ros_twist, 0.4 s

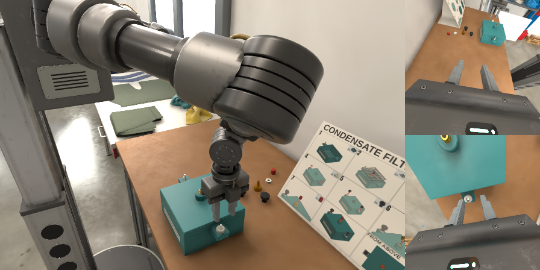R 334 -386 947, 1 0 -100, 100 4 1, 36. L 487 239 1101, -2 -85 -53, -100 1 1, 40. Base. Camera 81 -813 1454, 36 80 -48, 91 -41 0

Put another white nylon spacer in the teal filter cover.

right_twist: {linear: {x: 0.159, y: 0.084, z: 0.008}, angular: {x: 0.00, y: 0.00, z: 0.00}}
right_gripper: {position: 0.036}
left_twist: {linear: {x: 0.000, y: 0.000, z: 0.000}, angular: {x: 0.00, y: 0.00, z: 0.00}}
left_gripper: {position: 0.040}
cmd_vel: {linear: {x: 0.000, y: 0.000}, angular: {z: 0.000}}
